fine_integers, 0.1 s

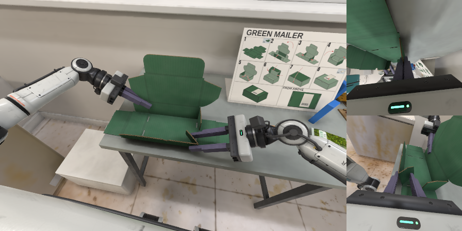R 393 -3 42, -1 87 -50, 100 5 7, 38. L 517 198 57, 4 -85 -53, 100 6 -1, 3. Base. Head 12 50. Camera 145 16 464, 63 13 -76, 21 -98 0
39302,-336,4165,-15183,-16617,-9532,3834,51698,19847,5667,15482,16497,-8768,255,0,0,0,2111,8714

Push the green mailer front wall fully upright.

39404,-2463,5315,-15157,-16630,-9510,3816,51653,19818,5372,15494,16524,-8751,0,0,0,-1,2113,8712
